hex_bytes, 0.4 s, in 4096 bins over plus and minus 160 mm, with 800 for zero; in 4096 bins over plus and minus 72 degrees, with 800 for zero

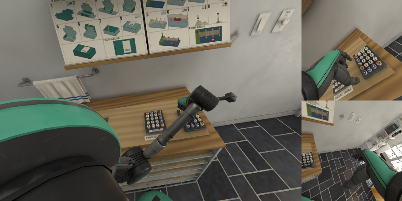R 336 2 169, 0 100 0, 68 0 74, 96, tips 15 -12 123, 21 106 124, 4 106 125, -13 107 122, -28 104 102. L 149 402 344, 0 100 2, 4 2 -100, 44, tips 15 -7 125, 15 -88 126, 6 -44 74, -10 -40 66, -22 -39 60. Base. Head 43 34. Camera 1282, -7 65 76, 99 10 0

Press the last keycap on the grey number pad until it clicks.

80080080080080080000080080080080080080080080080080080080080080080080380455980180ABAD72180080E8007FF7F17FA800800800800800800800800800800800800800800
